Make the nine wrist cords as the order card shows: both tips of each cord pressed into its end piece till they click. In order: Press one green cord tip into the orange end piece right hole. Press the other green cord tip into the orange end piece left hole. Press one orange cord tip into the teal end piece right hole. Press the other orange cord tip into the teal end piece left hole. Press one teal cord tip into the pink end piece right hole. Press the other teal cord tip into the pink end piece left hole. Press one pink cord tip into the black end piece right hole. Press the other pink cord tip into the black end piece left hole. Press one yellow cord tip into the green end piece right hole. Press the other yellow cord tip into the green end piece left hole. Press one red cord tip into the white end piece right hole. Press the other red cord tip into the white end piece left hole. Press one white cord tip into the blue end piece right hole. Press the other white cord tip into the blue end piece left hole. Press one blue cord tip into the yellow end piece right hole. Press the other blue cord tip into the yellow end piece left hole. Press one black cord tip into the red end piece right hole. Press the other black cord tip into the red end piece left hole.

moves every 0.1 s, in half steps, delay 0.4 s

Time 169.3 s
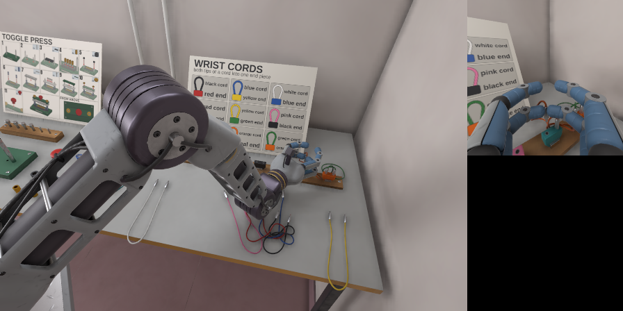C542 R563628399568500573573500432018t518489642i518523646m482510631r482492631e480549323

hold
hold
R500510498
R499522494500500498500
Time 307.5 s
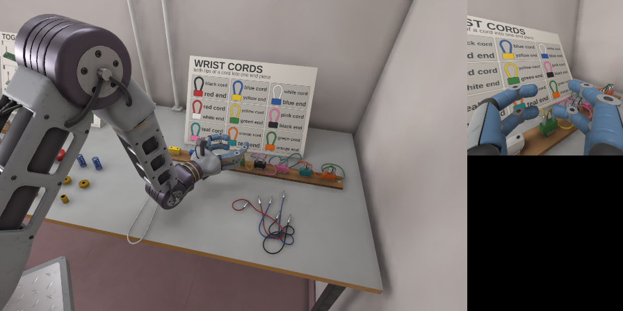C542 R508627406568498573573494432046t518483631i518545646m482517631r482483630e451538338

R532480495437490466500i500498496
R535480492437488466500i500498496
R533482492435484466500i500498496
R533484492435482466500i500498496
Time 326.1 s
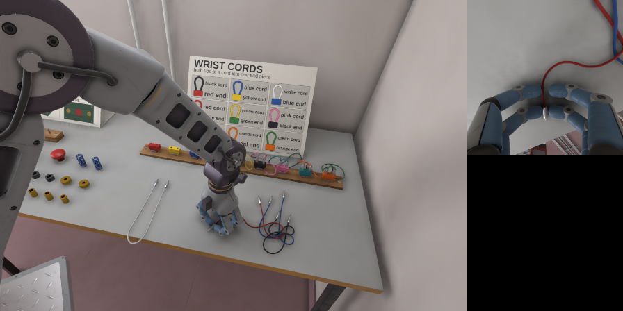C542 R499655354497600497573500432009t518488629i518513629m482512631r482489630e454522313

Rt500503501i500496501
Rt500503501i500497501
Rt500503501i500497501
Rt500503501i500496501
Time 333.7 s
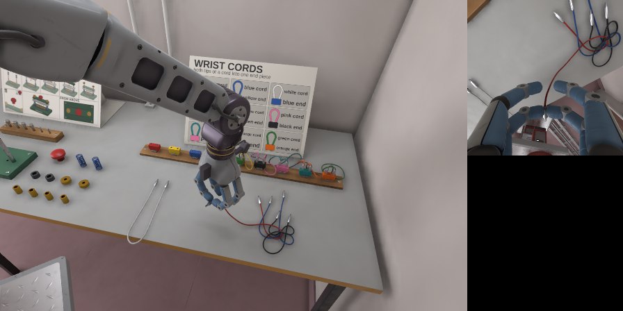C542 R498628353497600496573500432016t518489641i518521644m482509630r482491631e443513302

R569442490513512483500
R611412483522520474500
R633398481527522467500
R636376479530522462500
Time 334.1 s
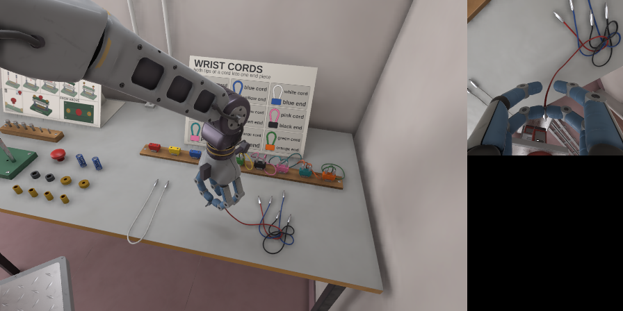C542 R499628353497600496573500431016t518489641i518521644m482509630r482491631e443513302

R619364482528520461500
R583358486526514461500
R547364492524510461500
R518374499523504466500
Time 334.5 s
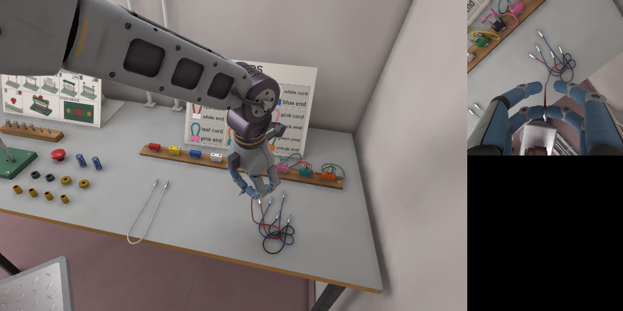C542 R522610350516598512563499422016t518489641i518521644m482509630r482491631e441511295

R505388503521502468500
R499406504518502473500
R497422507516502477500
R495438507515500479500
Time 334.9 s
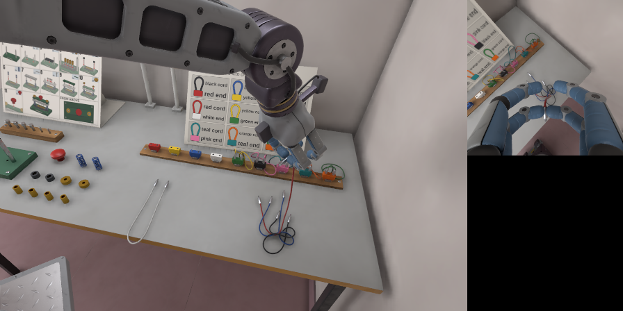C542 R538581348542587526555499416016t518489641i518521644m482509630r482491631e434507286

R493444505515500481500
R492452503513500482500
R494454503513500483500
R496454503513500483500
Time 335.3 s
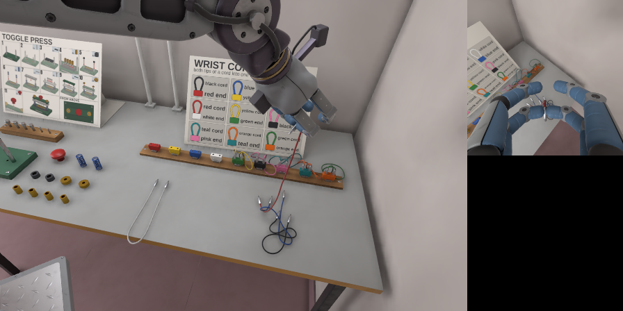C542 R538563350557574535554499416016t518489641i518521644m482509630r482491631e423504280

R496454501513502483500
R489456496511502484500
R480460487510502486500
R470468479508502488500
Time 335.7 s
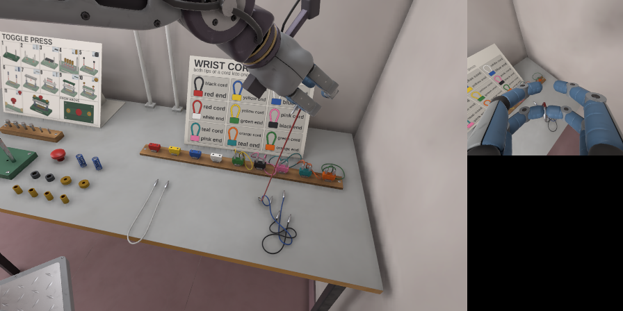C542 R537552350565563542554501416016t518489641i518521644m482509630r482491631e416503276

R461476474
R456484471503500495500
R456488471
R456492469502500498500
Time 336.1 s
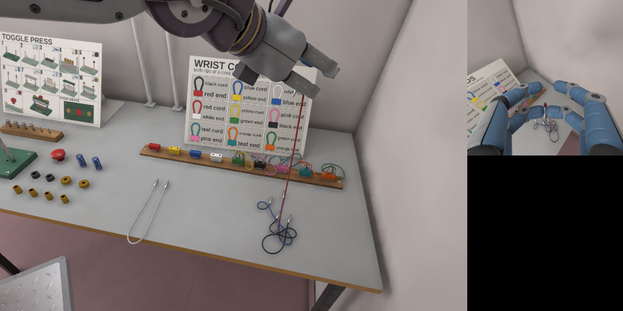C542 R534543349572553546553502415016t518489641i518521644m482509630r482491631e410503272

R454496471
R454500471500502498500
R456502471
R456500471502502498500
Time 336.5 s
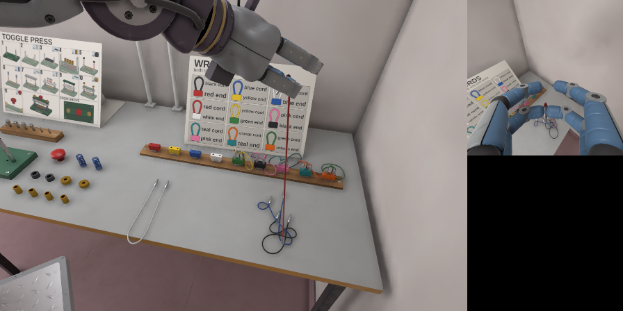C542 R526540343574549547553502415016t518489641i518521644m482509630r482491631e400503266

R458500471
R463500476
R475500482500500500500
R486500492
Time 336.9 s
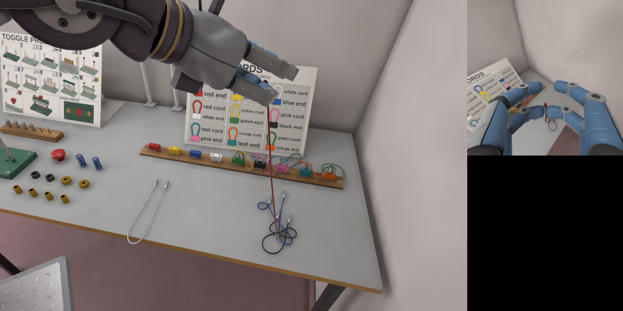C542 R516540337575548546552501414016t518489641i518521644m482509630r482491631e390505260

R495500497
hold
hold
hold
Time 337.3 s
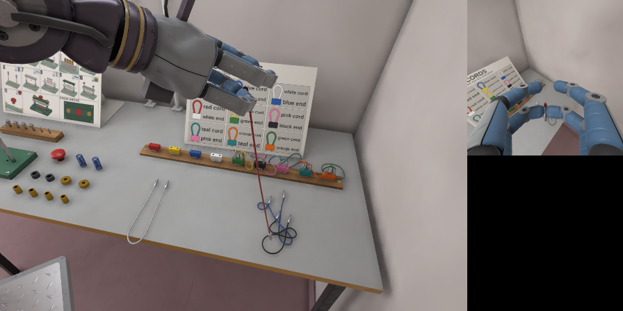C542 R510540333575547546551502414016t518489641i518521644m482509630r482491631e382508256

hold
hold
hold
hold
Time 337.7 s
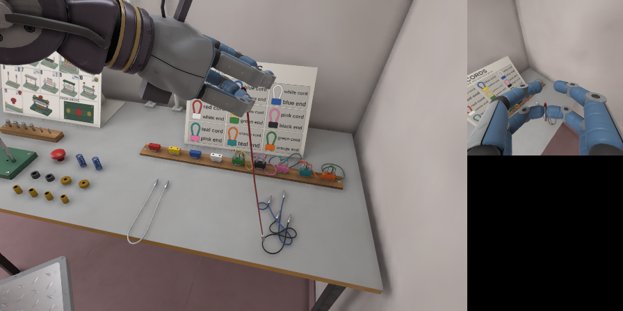C542 R510540333575547546551502414016t518489641i518521644m482509630r482491631e381508255

hold
hold
hold
R499512504502500498500
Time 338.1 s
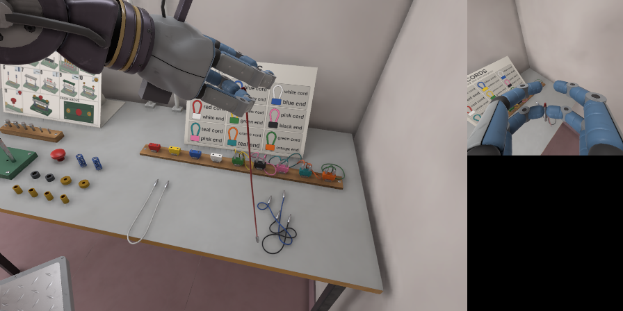C542 R510540333575547546551502414016t518489641i518521644m482509630r482491631e381508255

R499528508506500497500
R497554519509498494500
R498568527511498494500
R498554527509498494500
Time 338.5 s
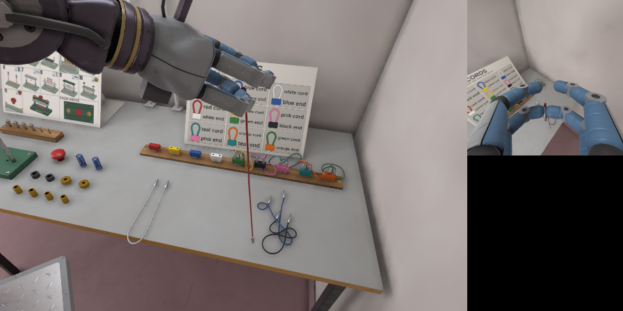C542 R510540333575547546551502414016t518489641i518521644m482509630r482491631e381508255

R497528521
R496510515501496496500
R498510514
R498510514502496498500
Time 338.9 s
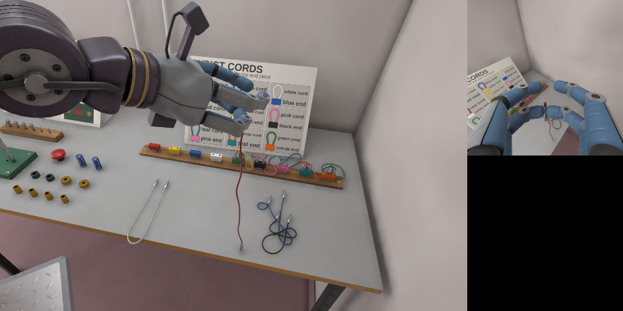C542 R510551337577541550552505415016t518489641i518521644m482509630r482491631e383507255

R499510516502496498500
R497510517504496497500
R497508517502496498500
R498508513502498498500
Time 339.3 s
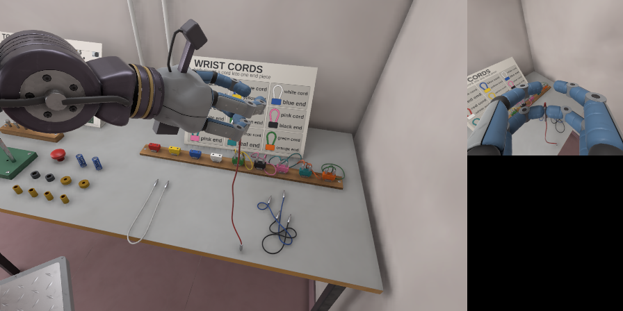C542 R509553340576539552554505416016t518489641i518521644m482509630r482491631e385507256

R500510512502498498500
R498512514502498498500
R499510516501498496500
R498508514
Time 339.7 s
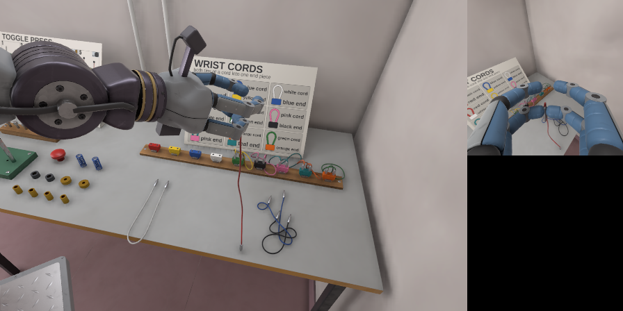C542 R509555343576537554556505418016t518489641i518521644m482509630r482491631e387506256

R499510516502498498500
R495518543505494495500
R494530582511490492500
R491536611514486489500
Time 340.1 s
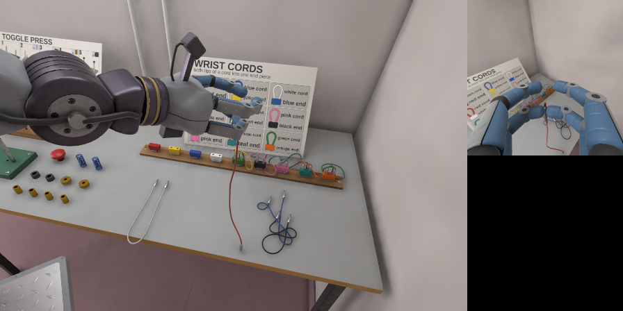C542 R509557346576534556558505419016t518489641i518521644m482509630r482491631e389506257

R490534619516486487500
R488530622518486485500
R489530624517488483500
R490530621519488482500
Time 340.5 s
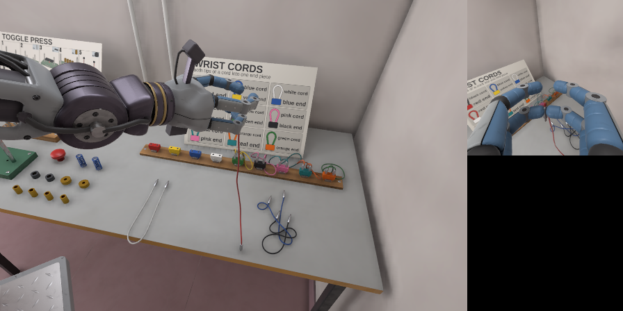C542 R508561357574529561562507422016t518489641i518521644m482509630r482491631e396504260

R490530621521490482500
R490528621523492480500
R490530621523492480500
R491544611523494480500
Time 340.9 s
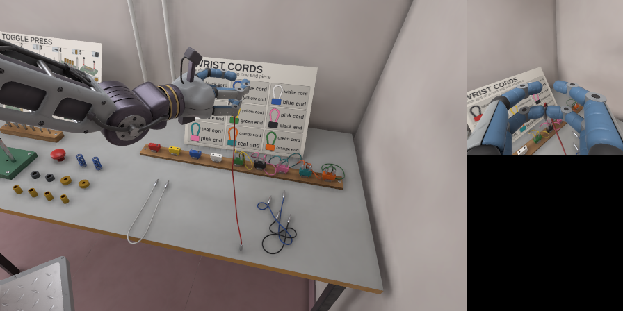C542 R506567382571514569569508428016t518489641i518521644m482509630r482491631e412503276

R492560597521498480500
R495586564513502483500
R499608529506504487500
R501622504499504494500
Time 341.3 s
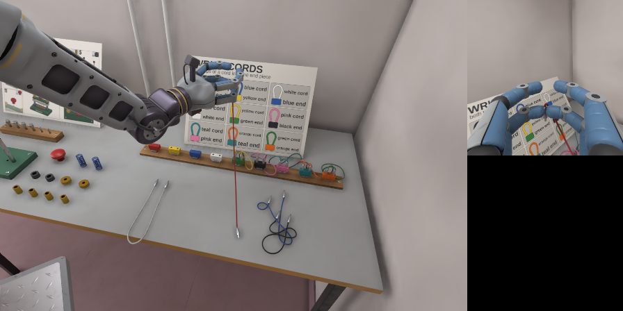C542 R504572407567494574574509433016t518489641i518521644m482509630r482491631e426508300

R500626498492504499500
R497622496487502504500
R497622496483500507500
R490610488481500509500
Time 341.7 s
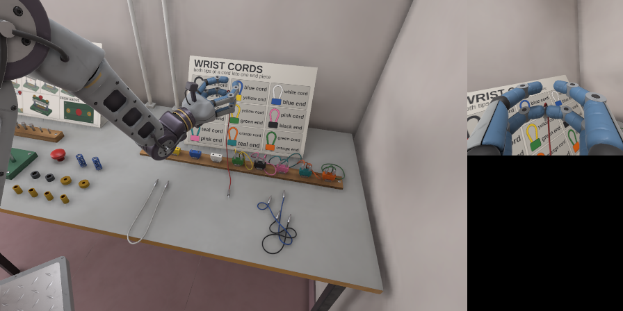C542 R503590418567481572574507433016t518489641i518521644m482509630r482491631e436521325

R482594479481500509500
R478564477485498507500
R482540481491498506500
R490516488
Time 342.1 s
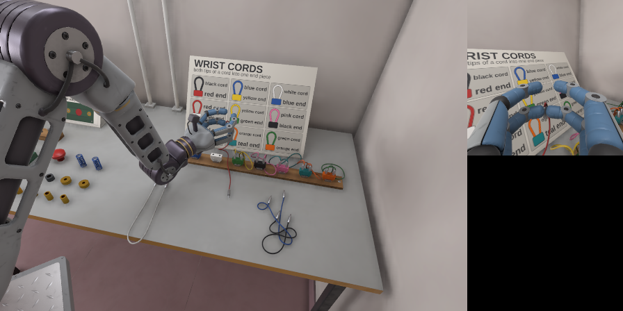C542 R503616417568490572573503432016t518489641i518521644m482509630r482491631e443534338

R495506495
R500502500498500500500
hold
hold
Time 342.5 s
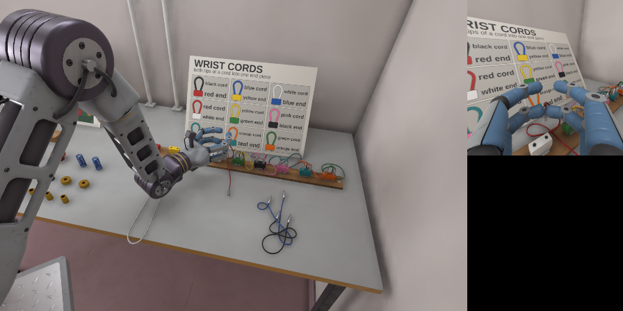C542 R499628413568499573573500432016t518489641i518521644m482509630r482491631e444538342

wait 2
R500510498
R497522494
R499526496
R500520498
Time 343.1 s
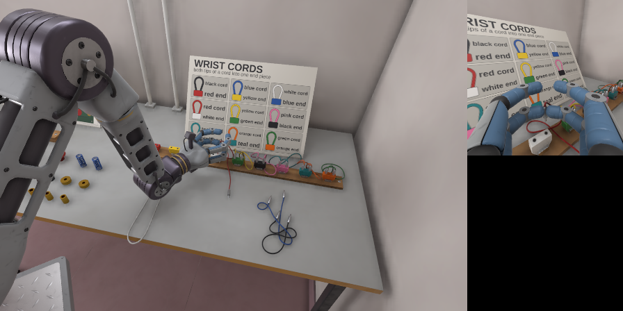C542 R499628413568500573573500432016t518489641i518521644m482509630r482491631e444538342

R500518500
R500518500
R500516500
R500514500
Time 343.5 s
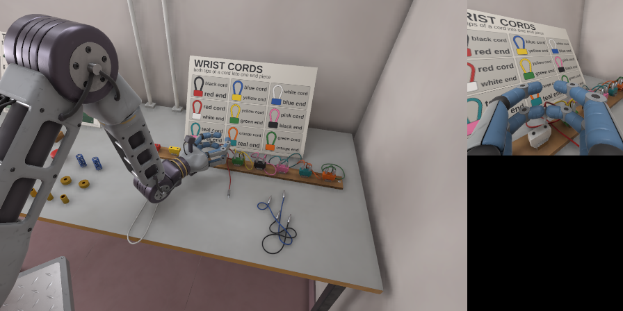C542 R498632412568500573573500432016t518489641i518521644m482509630r482491631e445540344

hold
R500510500
hold
hold
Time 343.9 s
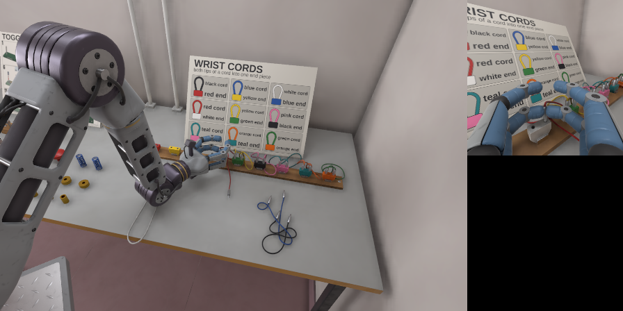C542 R498635412568500573573500432016t518489641i518521644m482509630r482491631e446543346

R500514500
R500520500
R500524500
R500522500
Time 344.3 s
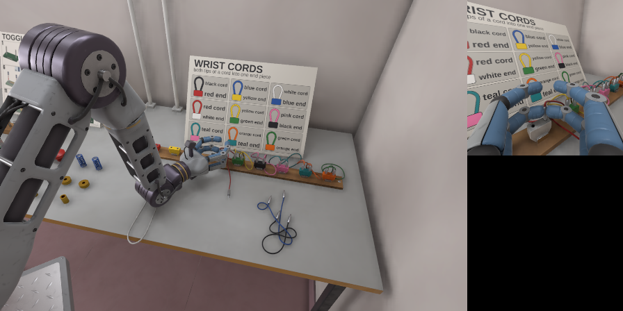C542 R498635412568500573573500432016t518489641i518521644m482509630r482491631e446544346

hold
hold
R502508500i500502502m500476483r500524482
R502500500i500501501m500491495r500510495
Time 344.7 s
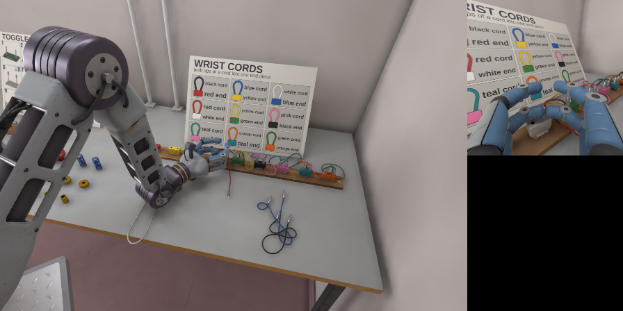C542 R498637412568500573573500432016t518489641i518521644m482508630r482491631e447545347

R500498500i500499500m500499500r500501500
R500498500502500500500t500499500i500499500m500501500r500499500
Rt500498500i500500501
R502500500i500502501m500501500r500499500
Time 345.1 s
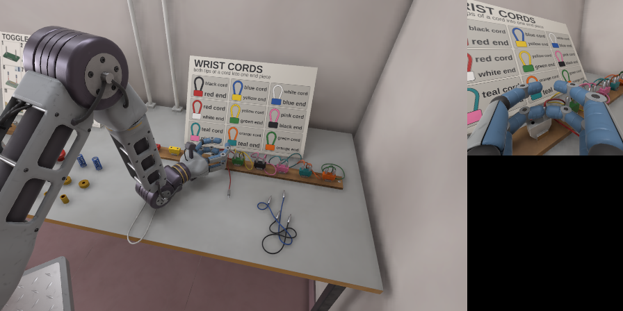C542 R498637412568500573573500432017t518489641i518522645m482508630r482491631e447545347

R500498498t500497498i500506501m500504500r500497500
R497498494t500496496i500514502m500509500r500491500
R488496488t500496493i500519501m500507500r500491499
R480494479t500495493i500518500r500494500
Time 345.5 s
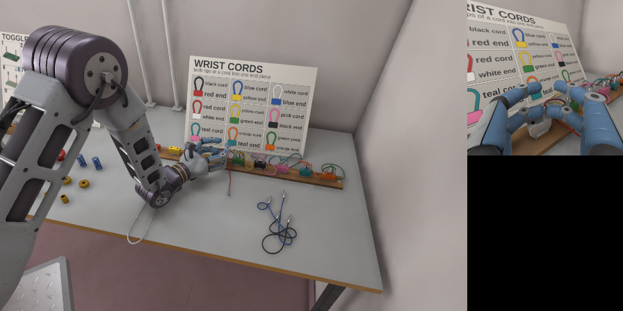C542 R498636412568500573573500432018t518488641i518522646m482510630r482490631e446544347

R478490477t500498494i500512499r500499500
R482486479496498501500
R484478476490498504500
R485464472485498505500
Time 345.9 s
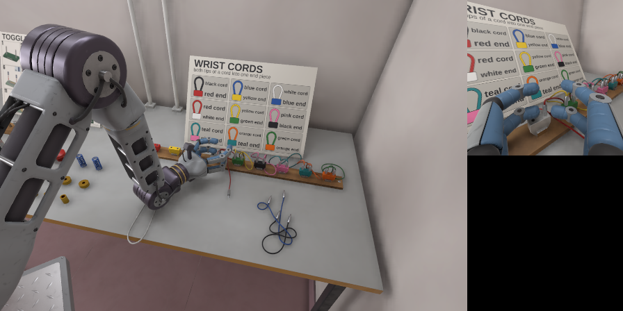C542 R497636410568500573573500432037t518484636i518537648m482517630r482483630e446544347

R491456471477496508500i500499500
R502450475468494512500i500498499
R508446478461492511500i500497498
R511446482461490509500i500497497
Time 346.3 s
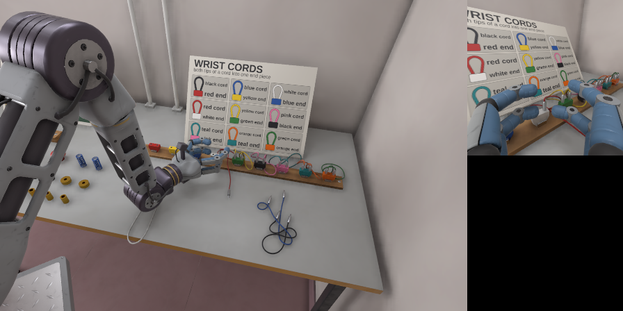C542 R493632405567504574574499433047t518482631i518545647m482517630r482483631e444539343

R515448481463488508500i500498496
R517448481463488508500i500498496
R518450475461488507500i500498496
R517456471460486505500i500498496
